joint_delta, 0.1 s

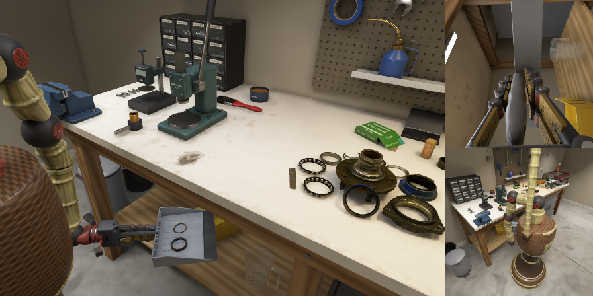R joints -28 87 71 32 78 -92 -81, 427 -97 563, 64 -77 0, -1 -1 -100, 21. Torso joints 257. Camera -40 -754 1380, 70 50 -51, 59 -81 1

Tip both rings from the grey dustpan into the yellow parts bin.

R439540463481491502484479
